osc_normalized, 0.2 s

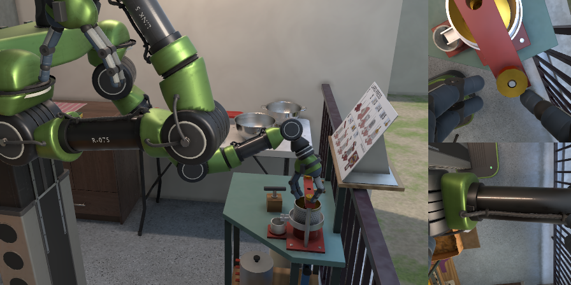R 238 -243 1569, 0 0 -100, 100 0 0, 126, tips 0 -75 146, 12 74 147, -12 74 147. L 681 331 1025, 0 0 -100, 88 -48 1, 36, tips 0 30 146, 12 -23 146, -12 -23 147. Base. Camera 631 -930 1762, -19 90 -40, 98 20 -1

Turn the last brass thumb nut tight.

[-0.008, -0.012, -0.001, 0.000, 0.000, 0.000, -1.00, 0.000, 0.000, 0.000, 0.000, 0.000, 0.000, 0.000, 0.000, 0.000, 0.139, 0.043, 0.002, 0.000, 0.000, 0.000, 0.51, 0.000, -0.007, 0.002, 0.000, 0.000, 0.000, 0.000, -0.006, 0.002, 0.000, 0.000, 0.000]
